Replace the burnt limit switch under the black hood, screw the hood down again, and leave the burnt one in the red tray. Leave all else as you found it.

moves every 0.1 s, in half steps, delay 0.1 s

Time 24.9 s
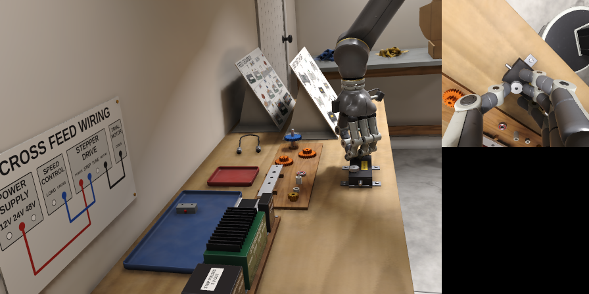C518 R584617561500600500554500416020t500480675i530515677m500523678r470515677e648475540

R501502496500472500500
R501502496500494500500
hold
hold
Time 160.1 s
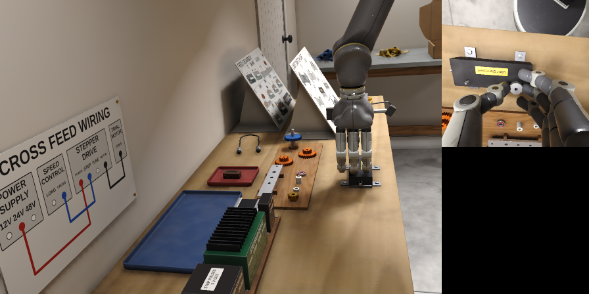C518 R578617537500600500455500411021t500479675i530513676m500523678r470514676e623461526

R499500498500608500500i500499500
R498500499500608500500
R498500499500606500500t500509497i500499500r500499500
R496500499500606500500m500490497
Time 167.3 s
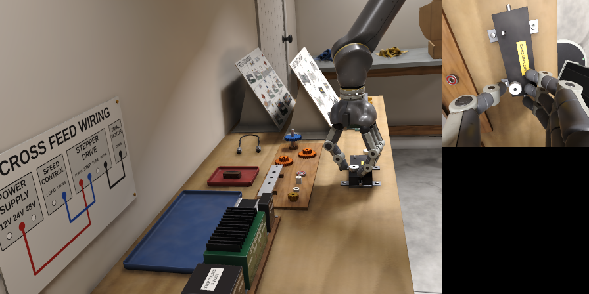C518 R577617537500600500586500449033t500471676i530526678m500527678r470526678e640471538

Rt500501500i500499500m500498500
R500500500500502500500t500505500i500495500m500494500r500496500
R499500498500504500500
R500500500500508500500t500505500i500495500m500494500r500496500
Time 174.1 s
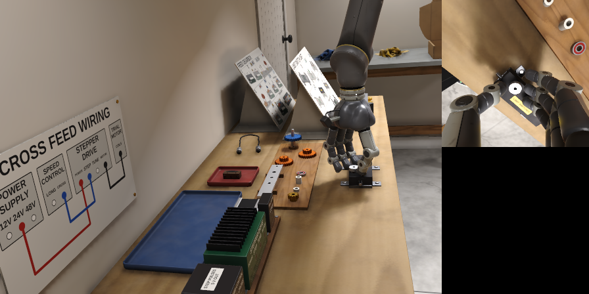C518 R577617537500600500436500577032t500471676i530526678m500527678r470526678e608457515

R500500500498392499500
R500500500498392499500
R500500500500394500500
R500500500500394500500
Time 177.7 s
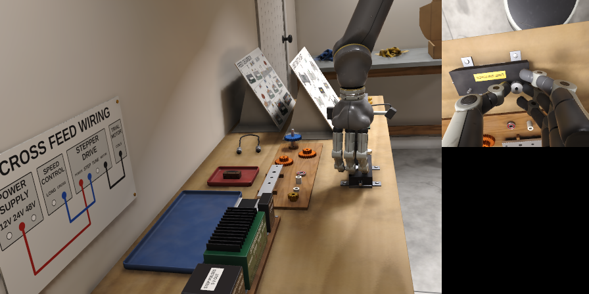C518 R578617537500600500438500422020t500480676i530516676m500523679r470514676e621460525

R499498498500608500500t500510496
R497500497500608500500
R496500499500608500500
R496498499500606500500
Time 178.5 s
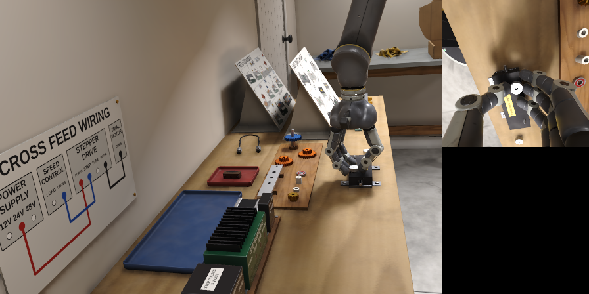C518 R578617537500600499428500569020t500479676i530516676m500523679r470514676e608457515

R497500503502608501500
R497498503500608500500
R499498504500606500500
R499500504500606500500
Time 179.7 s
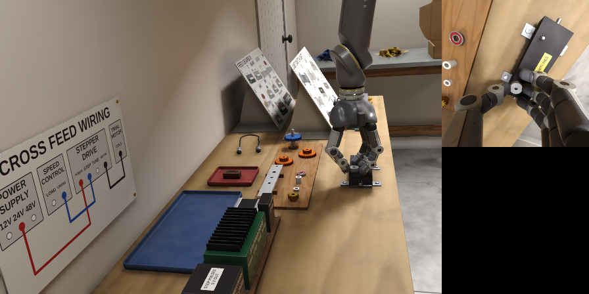C518 R577617537500600500600500490020t500479676i530516676m500523679r470514676e588458498

R504500501500608500500e465510468
R504500501501610498500t500510497
R503500497501608498500e460516464
R499502496500604500500i500499500m500489496
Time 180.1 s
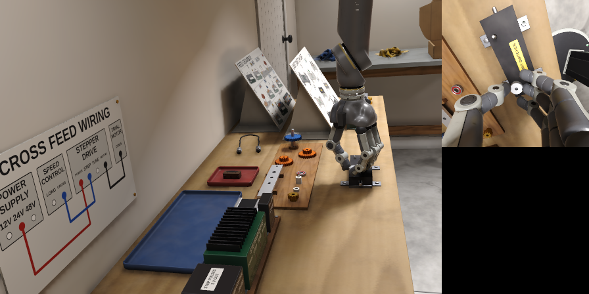C518 R578617538500600500560500420020t500480675i530516676m500523679r470514676e580461490

R501502496500572500500
R502502499500528500500
hold
hold
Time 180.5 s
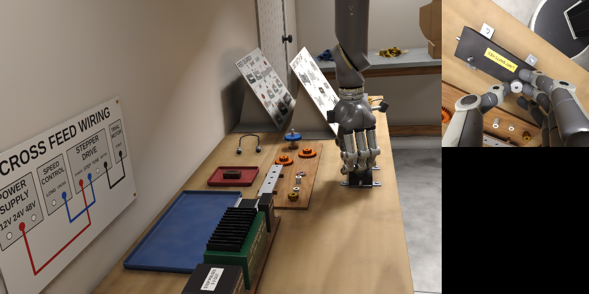C518 R577617537500600500521501402020t500480676i530515676m500523679r470514676e577463487

R500500500500500500500
hold
hold
hold
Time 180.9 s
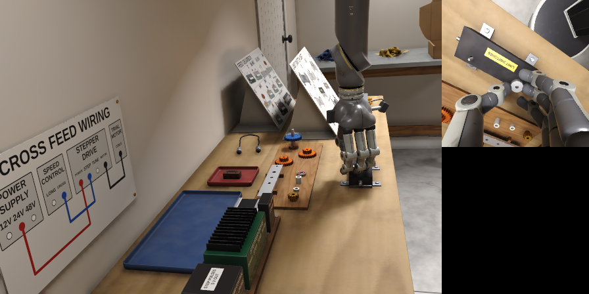C518 R577617537499600500521501402020t500481675i530515676m500524679r470514676e577463487

R500500500t500509497m500487496r500499500
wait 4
R504500499500498500500t500505499m500493498
R507502496498494499500t500501500m500499500
R507502496499486498500t500499500i500502500m500501500r500502500
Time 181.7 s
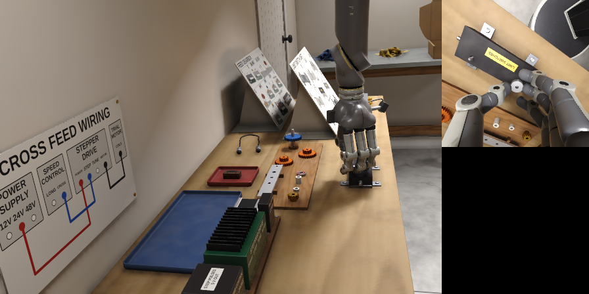C518 R577617537499600500523500403021t500479676i530515676m500524679r470513676e577462488

R505502497501472498500t500498499i500503500m500503500r500503500
R503502497500446500500t500497499i500505500m500504500r500505500
R502500499498422499500t500494500i500507501m500506500r500509501
R500500500500414500500t500494499i500507501m500502499r500509501
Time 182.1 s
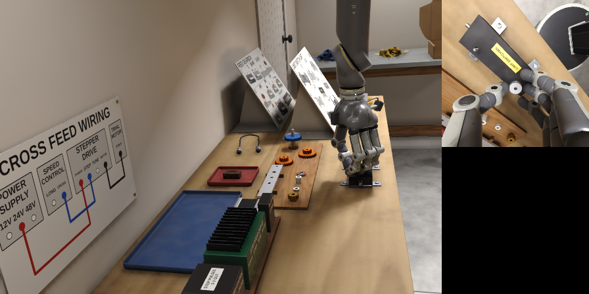C518 R578617537500600500559500419030t500475676i530520677m500528679r470518677e580461491

R498500499500412500500t500495500i500506501m500499499r500507501
R500498500500414500500t500498500i500504501r500504501
R499498502500414500500i500503501
R500500500500414500500m500499500r500502500
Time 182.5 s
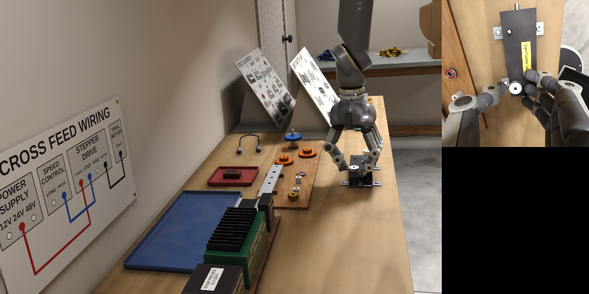C518 R578617537501600501596500474033t500471676i530525678m500527678r470525678e586458496

R500500500498416501500r500501500
R500500500498416499500e535492531
R500500500500420500500
R500498500499452502500
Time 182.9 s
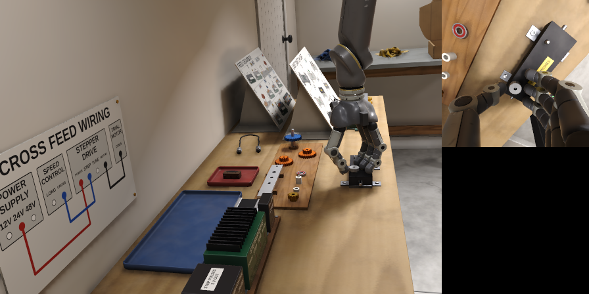C518 R577617537500600500593499537033t500471676i530526678m500527678r470526678e593457502

R500498500499486502500
R500500500500498500500
hold
hold
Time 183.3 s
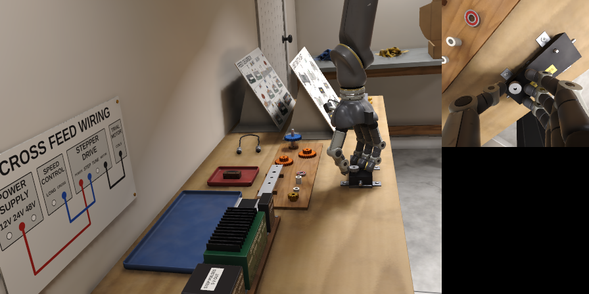C518 R577617537500600500590500544033t500471676i530526678m500527678r470526678e594457503

R500500500500504500500t500504500i500496500m500496500r500496500
R500500500500506500500t500505500i500495500m500495500
R500500500500510500500i500495500r500496500
R500500500500514500500t500505500i500495500m500495500r500496500
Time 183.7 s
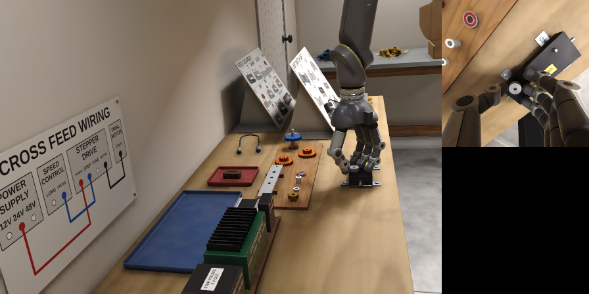C518 R577617537500600500592500540025t500475676i530522678m500523678r470523678e594457503

R500500500500520500500t500505500i500496500m500495500r500496500
R500500500500530500500t500501500i500499500m500499500r500501500
R500500500500548500500t500505498i500499499m500497499r500499500
R500500500500566500500t500509496i500497498m500495498r500497499
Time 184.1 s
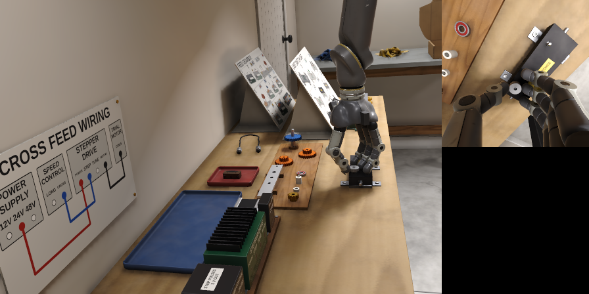C518 R577617537500600500599500516023t500476676i530519678m500522679r470521678e591457501

R500500500500578500500t500511496i500496498m500493497
R502500499500584500500i500496499m500492498r500495499
R502500501500586500500m500491497r500497499
R502500501500586500500i500498500
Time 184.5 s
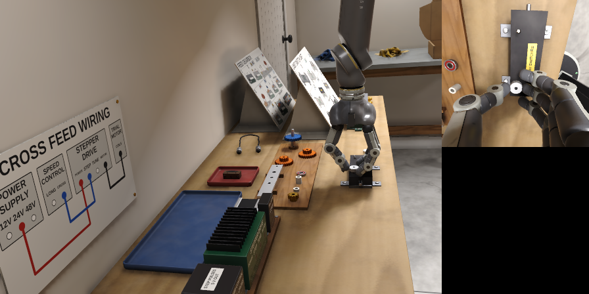C518 R577617537500600500589500454020t500479675i530515676m500522678r470516677e586459496

R502502501501586498500t500509497
R502502499501586498500i500499500m500490497r500499500
R502502499500584500500
R502502499500578500500
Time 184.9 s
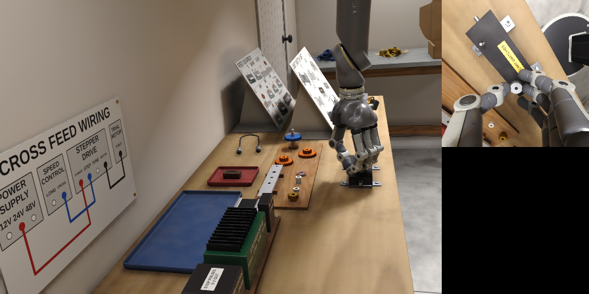C518 R577617537500600500542500409020t500479675i530514676m500523678r470515676e579462489

R502502499500550500500i500499500
hold
hold
Rt500506498m500492498
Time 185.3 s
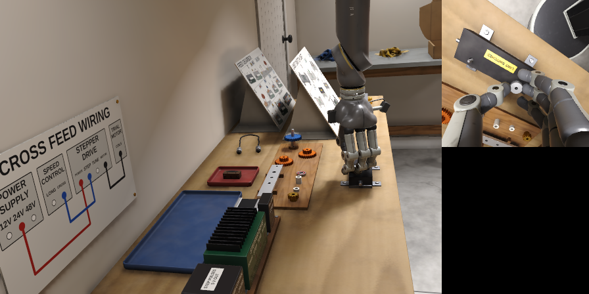C518 R577617537500600500521500402021t500479675i530513676m500523679r470515676e576463487

Rt500502499m500497499
Rt500499500i500501500m500501500r500501500
Rt500498500i500503500m500502500r500503500
Rt500497500i500504500m500503500r500504500
Rt500496500i500505500m500504500r500505500
Rt500492500i500512501m500505499r500510501
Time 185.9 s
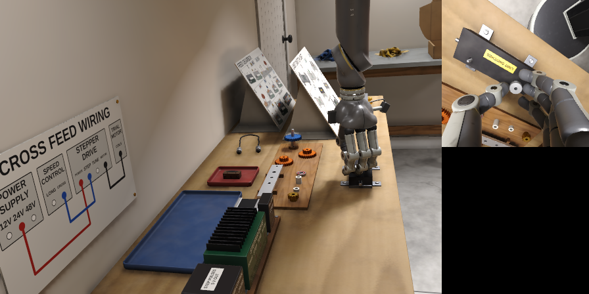C518 R578617537500600500522500402028t500475675i530516676m500526679r470518676e576463487

Rt500492500i500511501m500503499r500510501
Rt500495501i500509502
Rr500504501
hold
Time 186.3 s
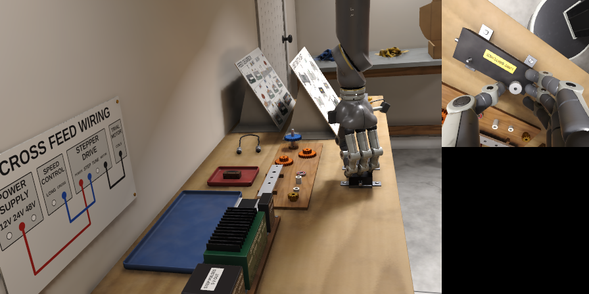C518 R578617537500600500522500402038t500468676i530528678m500529678r470529678e576463487

Ri500501500
Ri500501500
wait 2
R500484500
R501468502500498500500
R506466510500480500500
R511472520498458499500e529478514
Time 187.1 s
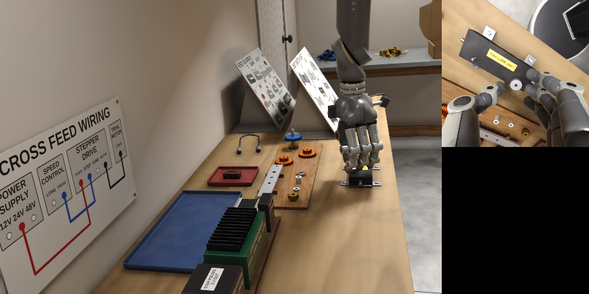C518 R578612538500600500528501404038t500468676i530529678m500529678r470529678e579460485

R513482528498438499500e535480532
R516492533500424500500e536486541
R518498534500418500500e536490543
R519498534500418500500e536494543
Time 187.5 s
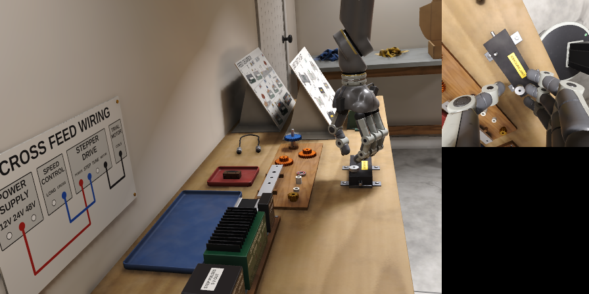C518 R581610545500600500574500433038t500468676i530529678m500529678r470529678e586457493

R519498536500418500500e538494544
R519500536500418500500
R517500536500418500500
R517500536500418500500
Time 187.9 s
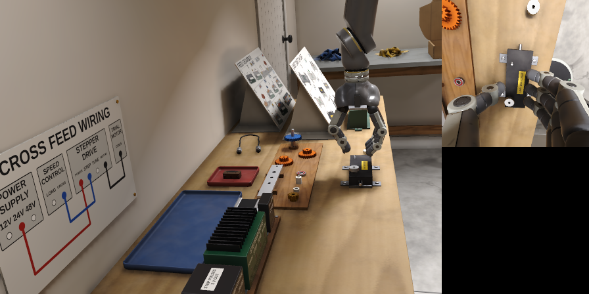C518 R585610553501600500600499490038t500468676i530529678m500529678r470529678e594456503

R517500536500418500500
R519500534499418502500
R519498534499418502500
R519498536500418500500
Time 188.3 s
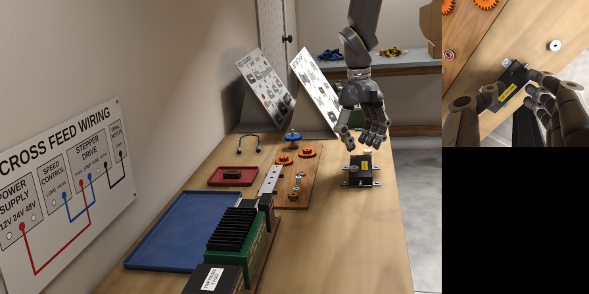C518 R589610561500600500586500551038t500468676i530529678m500529678r470529678e603456511

R517500536500420500500
R517500536500420500500
R519500536500418500500
R519500534499418502500
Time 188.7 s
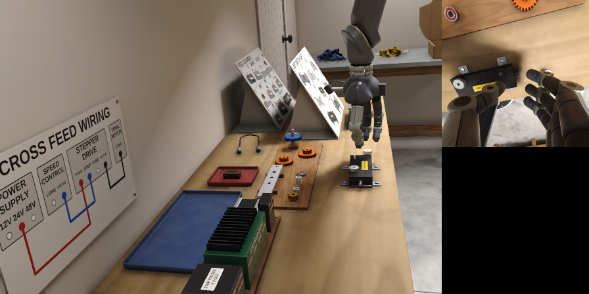C518 R593610569501600500539500592038t500468676i530529678m500529678r470529678e611458518

R519500534499418502500
R519500534500418500500e550510530
R519500536500418500500
R519500536500418500500
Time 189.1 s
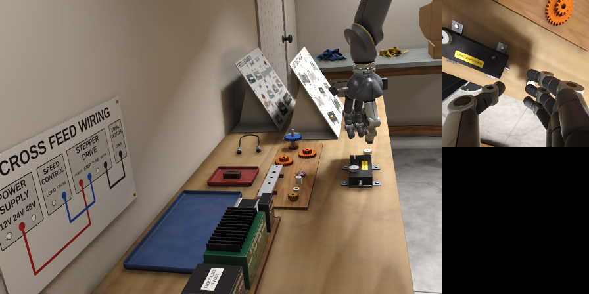C518 R597610577500600500476500597038t500468676i530529678m500529678r470529678e622460525

R517500536500418500500
R517502536500420500500
R516508531500430500500
R513518522499446502500
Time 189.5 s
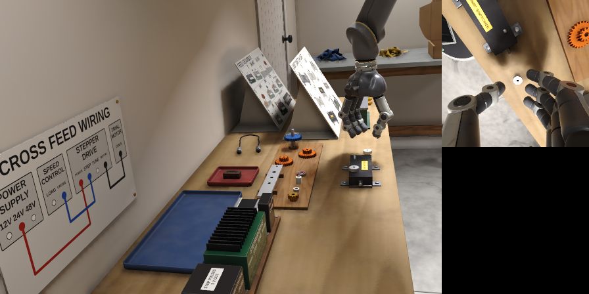C518 R601610584500600500426501567038t500468676i530529678m500529678r470529678e630464531

R506528514501470502500
R501532502502490501500
R500520500
hold
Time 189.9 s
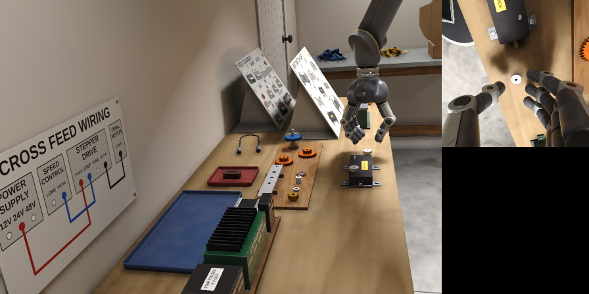C518 R602616586500600500417500556038t500468676i530529678m500529678r470529678e631468534

hold
hold
R500512500
R500524500
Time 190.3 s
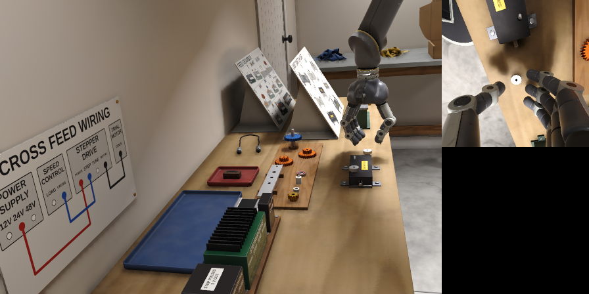C518 R602617586500600500417500556038t500468676i530529678m500529678r470529678e631468535

R500532500
R500536500
R501532498500500500500
R501524498
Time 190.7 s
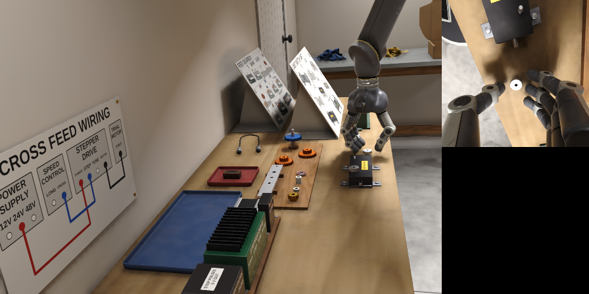C518 R602624586500600500417500556038t500468676i530529678m500529678r470529678e630473538

R500512500
hold
hold
Rt500509500i500491500m500492500r500492500
Rt500502500i500499500m500499500r500499500
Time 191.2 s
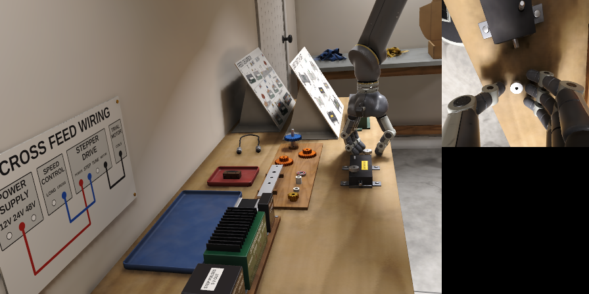C518 R602626586500600500417500556037t500468676i530528678m500529678r470528678e629474538

Rt500507498i500497499m500498499r500497499
Rt500511496i500495498m500495498r500495498
Rt500513496i500493498r500493498
Rm500495499
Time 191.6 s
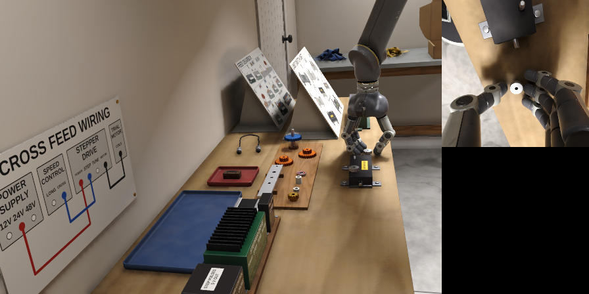C518 R602626586500600500417500556023t500477674i530522677m500524677r470522677e629474539

Rm500495500r500497500
Rt500505499i500498500m500493499r500498500
Ri500498500
Ri500498500m500492498r500498500
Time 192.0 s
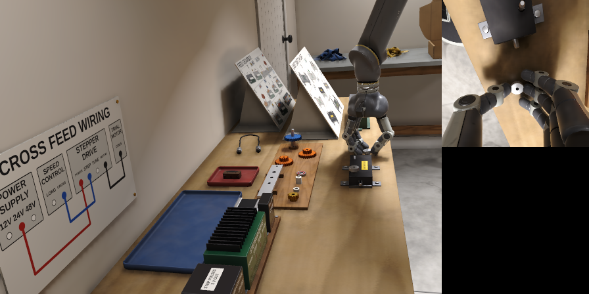C518 R602626586500600500417500556021t500480673i530518676m500524678r470518676e629474538

Rt500505499i500498500
R500494500t500506499m500491498
R500478500r500499500
R500458500i500499500m500490498r500499500
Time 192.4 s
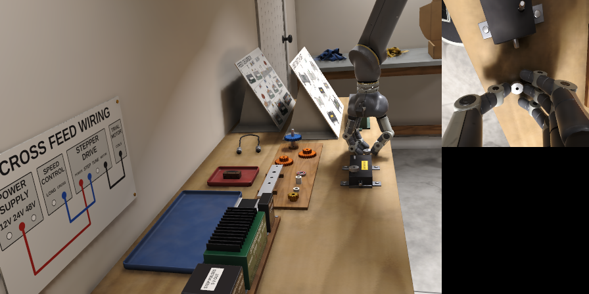C518 R602625586500600500417500556021t500481674i530516676m500524678r470517676e630473538

R500440500t500507498i500498500r500498500
R497438495500492500500m500489497
R491448489500476500500
R488466484498456499500i500499500m500488497r500499500
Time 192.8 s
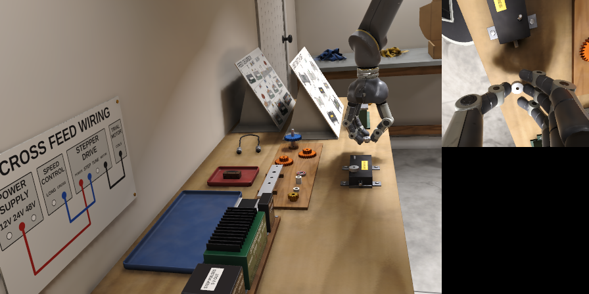C518 R601612585499600501414499552020t500481674i530514676m500524678r470515676e632464532

R486482482498436499500t500507498r500499500
R486494482500422500500
R485498479500418500500
R482498476498420499500
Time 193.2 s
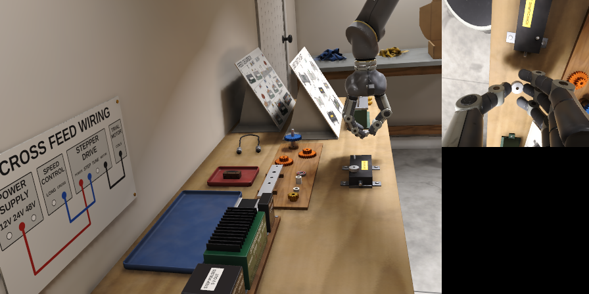C518 R598609581500600500400500503020t500481675i530514676m500524679r470514676e636463531

R482500476500420500500
R482500476500418500500
R482500474500420500500
R482500476500420500500i500499500m500487496r500499500e519506505
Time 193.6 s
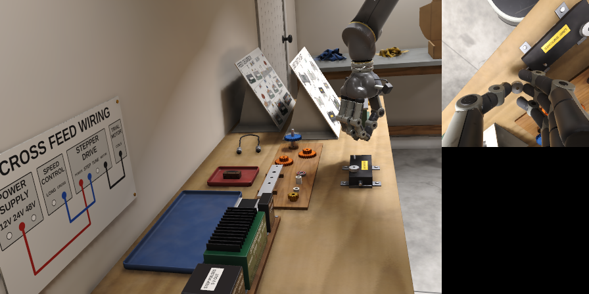C518 R594609576500600500417500444020t500481675i530514676m500524679r470514676e639463531

R482500476500420500500
R482500476500420500500
R482500474500418500500
R482500474500418500500
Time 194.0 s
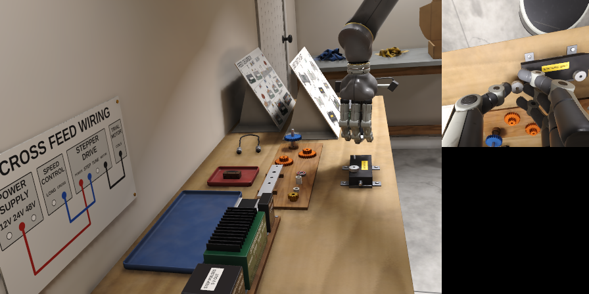C518 R590609570500600500466500406020t500481675i530513676m500524679r470513676e642464532

R482500476500420500500
R482500476498420499500
R482500476498420499500
R483504479500426500500
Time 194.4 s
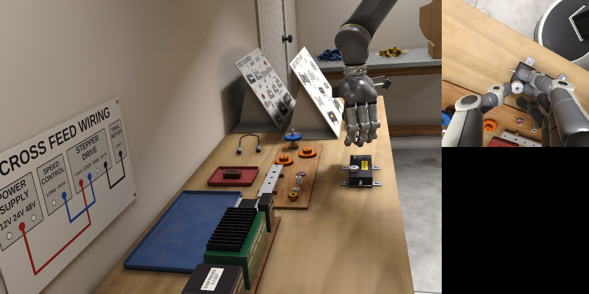C518 R587609565500600500528500404020t500481675i530513676m500524679r470513676e644466533

R486508482500440500500
R491516487499460502500
R498524493499482502500
R501522498500496500500
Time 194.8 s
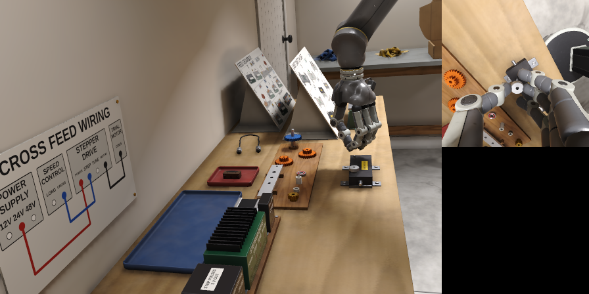C518 R584611561500600500563500422020t500481675i530513676m500524679r470513676e644468536

hold
R500502500
hold
hold
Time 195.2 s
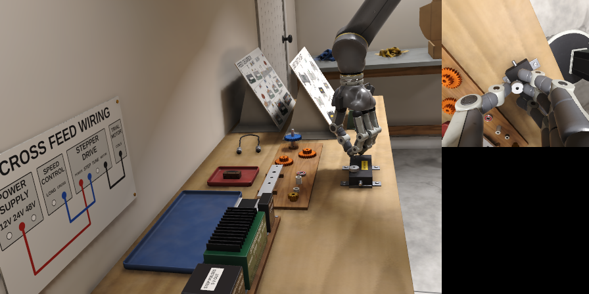C518 R584614561500600500563500422020t500481675i530513676m500524679r470513676e643469536

R500504500
R501508498
R501510498
R498510499
